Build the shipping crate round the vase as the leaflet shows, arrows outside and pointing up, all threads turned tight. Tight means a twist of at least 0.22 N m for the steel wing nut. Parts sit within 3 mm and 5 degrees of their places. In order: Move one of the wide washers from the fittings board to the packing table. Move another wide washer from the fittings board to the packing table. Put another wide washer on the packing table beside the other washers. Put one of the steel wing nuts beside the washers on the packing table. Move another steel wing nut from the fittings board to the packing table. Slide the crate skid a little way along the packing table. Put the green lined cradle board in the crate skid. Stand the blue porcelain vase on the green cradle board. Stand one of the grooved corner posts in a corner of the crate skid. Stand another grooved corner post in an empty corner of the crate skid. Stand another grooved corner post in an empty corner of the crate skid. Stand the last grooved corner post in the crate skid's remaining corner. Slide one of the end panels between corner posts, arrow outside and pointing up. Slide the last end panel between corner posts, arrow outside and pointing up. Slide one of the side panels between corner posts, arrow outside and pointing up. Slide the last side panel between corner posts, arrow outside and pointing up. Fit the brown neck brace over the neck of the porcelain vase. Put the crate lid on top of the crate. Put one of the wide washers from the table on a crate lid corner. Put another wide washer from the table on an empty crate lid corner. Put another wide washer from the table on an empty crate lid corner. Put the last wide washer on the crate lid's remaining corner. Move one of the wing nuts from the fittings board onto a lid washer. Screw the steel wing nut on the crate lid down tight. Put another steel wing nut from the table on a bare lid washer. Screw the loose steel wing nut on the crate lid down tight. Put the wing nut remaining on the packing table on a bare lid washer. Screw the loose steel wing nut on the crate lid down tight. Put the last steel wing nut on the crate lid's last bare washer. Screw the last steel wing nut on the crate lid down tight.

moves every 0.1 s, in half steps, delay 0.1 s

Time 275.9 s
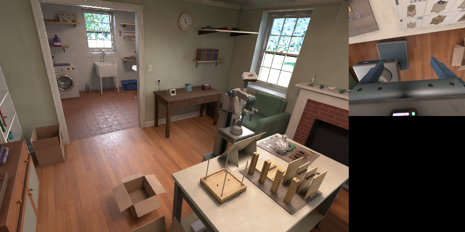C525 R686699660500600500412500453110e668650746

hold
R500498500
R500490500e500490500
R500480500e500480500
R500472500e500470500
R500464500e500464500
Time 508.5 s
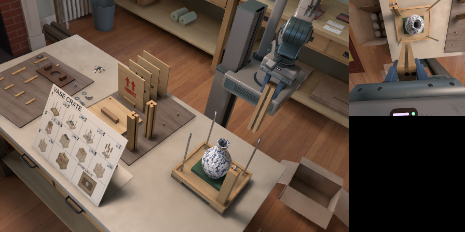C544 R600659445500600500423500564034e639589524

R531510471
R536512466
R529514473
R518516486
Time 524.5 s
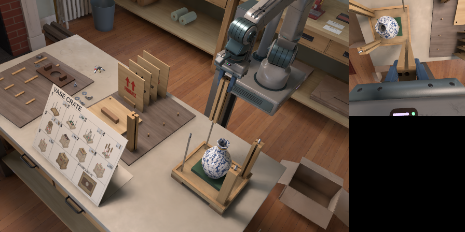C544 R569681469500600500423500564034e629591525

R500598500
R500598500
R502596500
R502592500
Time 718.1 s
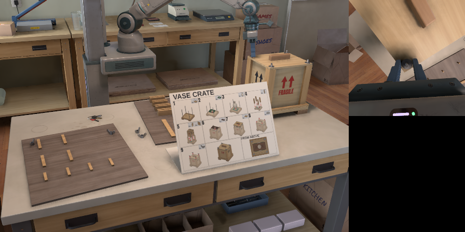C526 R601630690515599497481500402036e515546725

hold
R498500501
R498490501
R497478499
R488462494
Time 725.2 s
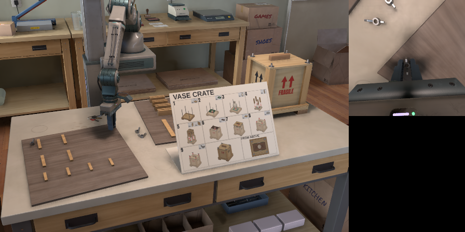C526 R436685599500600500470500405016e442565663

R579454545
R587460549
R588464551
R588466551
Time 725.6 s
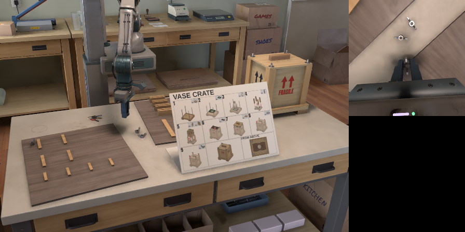C526 R452675607500600500470500405016e452553670

R588466551
R591466552
R593464551
R593464551
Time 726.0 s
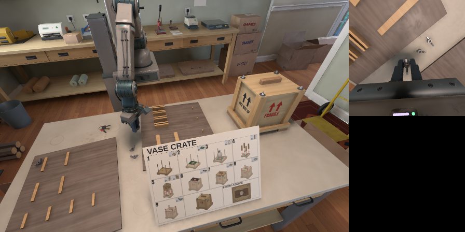C540 R452644394500600500459500409016e451520454

R596464541
R595466542
R596466541499500498500
R596466541
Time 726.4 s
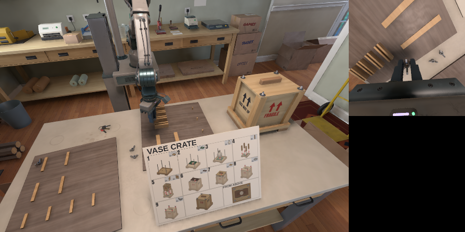C540 R475636403499600500459500409016e465513465

R596464541
R595464539
R595466539
R595466539
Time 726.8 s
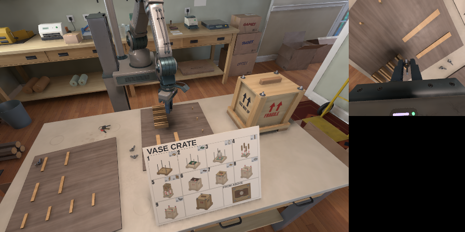C540 R493629410500600500459500409016e471510471

R596466541
R598466543
R596464541
R595464539
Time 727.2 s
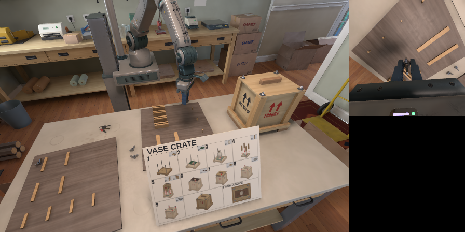C540 R514622419500600500459500409016e480508479

R596464541
R598466543
R596466541
R594466540
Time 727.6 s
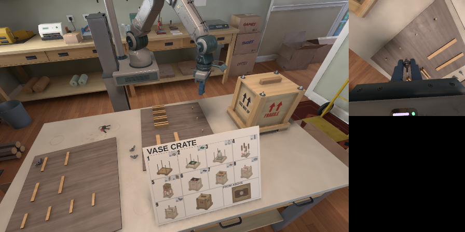C540 R534614427500600500459500409016e487508486

R594466540
R595466539
R596466541
R599464542
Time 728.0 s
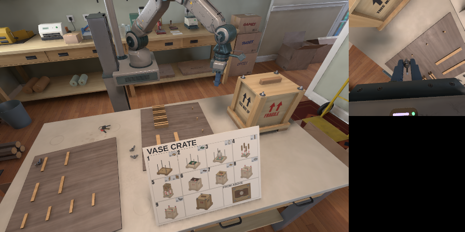C540 R557606436499600500459500409016e497513491

R598464543
R595466542499500498500
R591468540
R586470536
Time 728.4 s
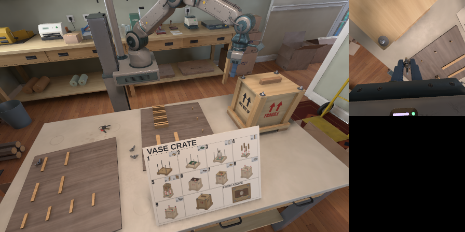C540 R575600444499600500459500409016e505519493

R565478528
R538488516
R516492507
R506496501
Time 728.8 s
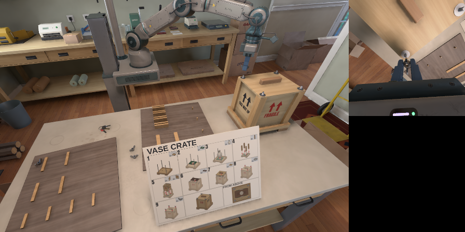C540 R589595450500600500459500409016e512529494

hold
hold
R500512500
R500524500
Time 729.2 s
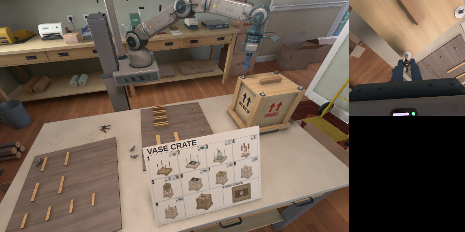C540 R589595450500600500459500409015e513530494

R500534500
R499536498
R499530498
R500522500
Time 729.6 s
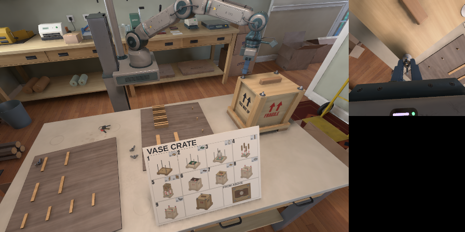C540 R589601450500600500459500409015e513531494

R500514500
R500508500
hold
hold
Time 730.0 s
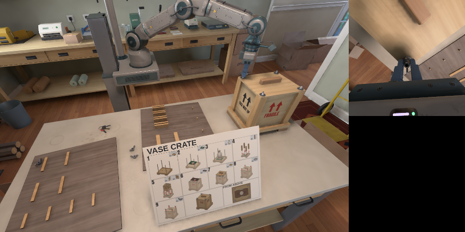C540 R589604450500600500459500409015e514532494

R498500501
hold
hold
R500502500
R500506500500500500533
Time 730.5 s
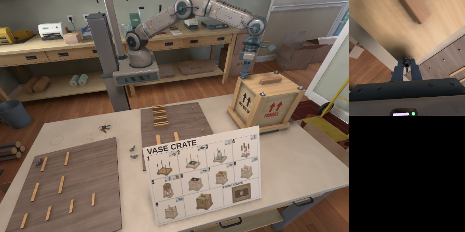C540 R589605450500600500459500409015e514532494

hold
hold
hold
hold
R500492500
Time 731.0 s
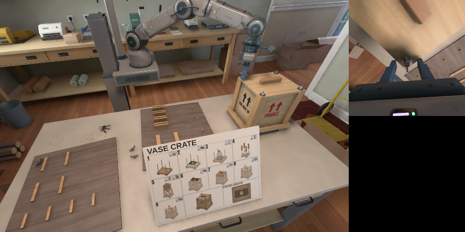C540 R589605450500600500459500409048e514532494

R496486505
R484488524500496500500
R475496546500492500500
R488498557500490500500
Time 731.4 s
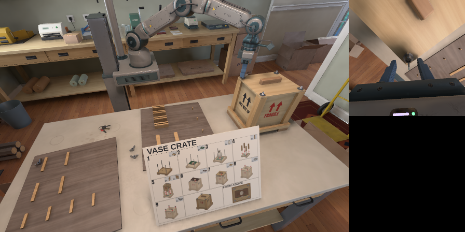C540 R587604453500600500461500408048e513529495

R512500554500490500500
R536502532500490500500
R549500514501490502500
R550500490500490500500
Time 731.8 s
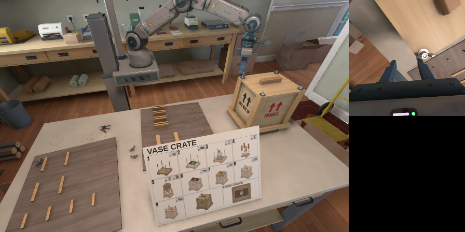C540 R590603461500600500468500405049e512525500

R542502469500490500500
R512502455500490500500
R482502452500490500500
R457500465499490498500
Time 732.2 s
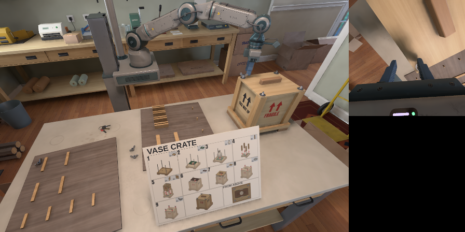C540 R596604456499600500474500403048e518538496

R446500485499490498500
R443498510500490500500
R451498531501490502500
R485498545500490500500
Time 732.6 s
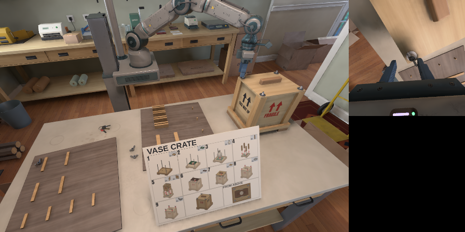C540 R586604454500600500482500402049e511526496

R519500549500490500500
R541502536500490500500
R550502516500490500500
R549500488500490500500
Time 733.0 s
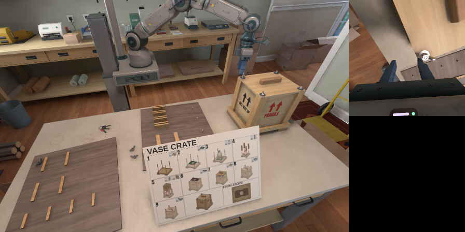C540 R589604461500600500488500401049e511524499

R542500469500488500500
R509502454500488500500
R476502451500490500500
R453500466500490500500
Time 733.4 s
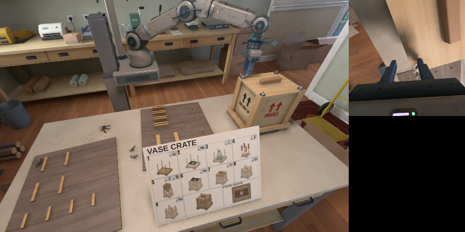C540 R593604455499600500498500400048e515534494

R446500485500490500500
R445500511500492500500
R455500533500492500500
R489498547500490500500
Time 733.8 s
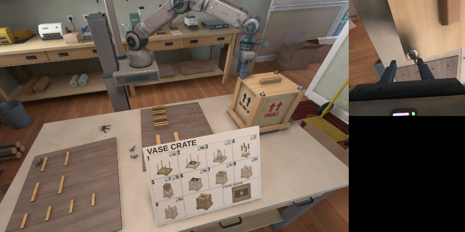C540 R584604454500600500503500400049e510525495

R521500548500490500500
R542500533500490500500
R550500511500490500500
R550500485500488500500
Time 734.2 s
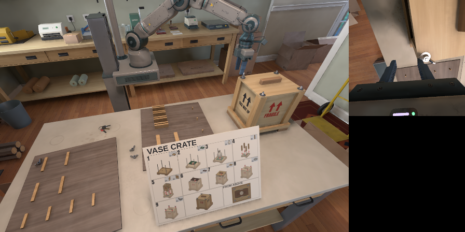C540 R588604462500600500510500401049e510522498

R539502464500488500500
R504502453500490500500
R473500453500490500500
R453500466499490498500
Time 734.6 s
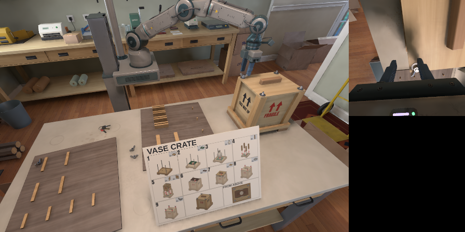C540 R591604455499600500519501402048e514532493

R446500485499490498500
R445500511500492500500
R460498534500492500500
R494500546500490500500
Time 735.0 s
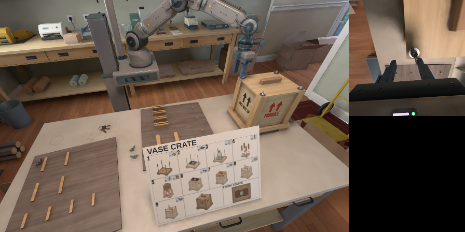C540 R582604455501600500526500403049e506520495

R522500547501490502500
R543500532499490503500
R551500510498490501500
R547500485500488500500
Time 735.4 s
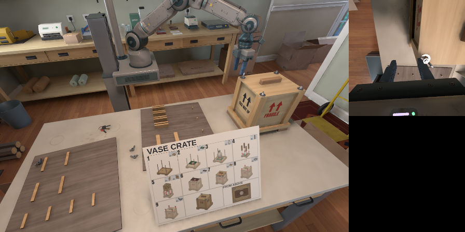C540 R587604461499600500531500405048e508522497

R529502460502488499500
R500502451502490499500
R474502455499492498500
R455500469499494498500
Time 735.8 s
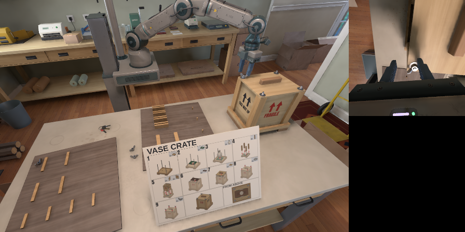C540 R591605455499600500539501408048e513531493

R452500483
R486502485
R529504486498502501460
R537510491499500503460
